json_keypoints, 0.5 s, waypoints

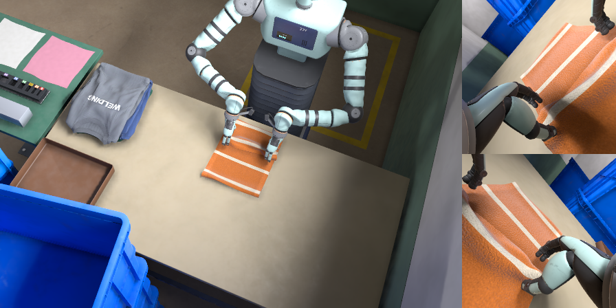R 475 -120 840, -9 0 -100, 100 0 -9, 48, tips 13 9 104, 18 69 105, 3 70 105. L 474 76 840, -8 0 -100, -100 0 8, 48, tips 13 -9 105, 18 -70 105, 3 -70 105. Base. Camera 1490 206 2671, -45 -14 -88, -38 93 5
{"right": {"points": [486.2, -120.3, 959.9, 441.3, -120.2, 843.5, 509.5, -119.9, 837.3], "thumb": [12.8, 8.6, 104.0], "index": [17.7, 69.5, 104.8], "middle": [3.5, 69.8, 105.0]}, "left": {"points": [484.5, 75.7, 959.9, 440.4, 75.6, 843.2, 508.5, 75.7, 837.4], "thumb": [12.6, -8.7, 104.6], "index": [17.5, -69.6, 105.3], "middle": [3.0, -69.7, 105.4]}, "base": [0.0, 0.0, 0.000]}

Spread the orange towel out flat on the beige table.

{"right": {"points": [500.7, -125.2, 1017.5, 462.2, -124.5, 898.7, 530.7, -124.6, 896.3], "thumb": [13.0, 8.3, 104.0], "index": [17.5, 69.8, 105.2], "middle": [3.5, 70.2, 105.1]}, "left": {"points": [500.1, 81.0, 1017.5, 460.8, 80.4, 899.0, 529.5, 80.5, 896.2], "thumb": [12.7, -8.0, 104.8], "index": [18.0, -70.5, 105.8], "middle": [3.5, -69.9, 104.6]}}
